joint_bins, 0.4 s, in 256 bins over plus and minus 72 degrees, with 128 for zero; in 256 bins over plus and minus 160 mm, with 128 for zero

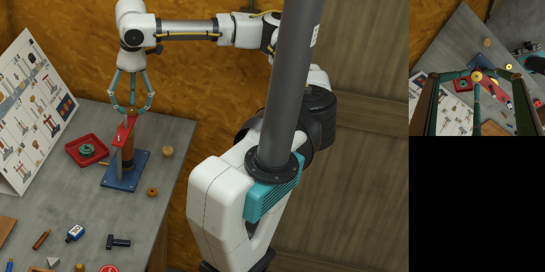R joints 78 52 -81 102 82 -91 -83, 585 -287 1010, 0 0 -100, -67 74 0, 38, tips 0 -25 200, 22 12 200, -22 13 199. Torso joints 465. Base. Camera -365 636 2078, 45 -60 -66, -76 -65 8

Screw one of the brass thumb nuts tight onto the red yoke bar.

130 128 124 127 129 130 49 55 128 128 128 128 128 128 128 128 128 128 128 128 128
